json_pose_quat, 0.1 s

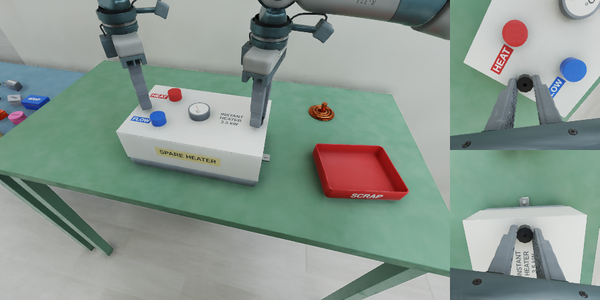R 526 -144 956, 0 0 -100, -84 54 0, 26. L 630 124 956, 0 0 -100, -95 -31 0, 26. Camera 137 -12 1279, 67 -9 -73, -14 -99 0
{"right": {"position": [0.526, -0.144, 0.956], "rotation": [0.000, -0.481, 0.877, 0.000], "gripper": 0.026}, "left": {"position": [0.630, 0.124, 0.956], "rotation": [0.002, -0.810, 0.587, -0.001], "gripper": 0.026}}

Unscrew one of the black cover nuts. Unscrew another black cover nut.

{"right": {"position": [0.525, -0.143, 0.958], "rotation": [0.000, -0.497, 0.867, 0.001], "gripper": 0.000}, "left": {"position": [0.629, 0.123, 0.959], "rotation": [0.002, -0.818, 0.575, 0.000], "gripper": 0.000}}
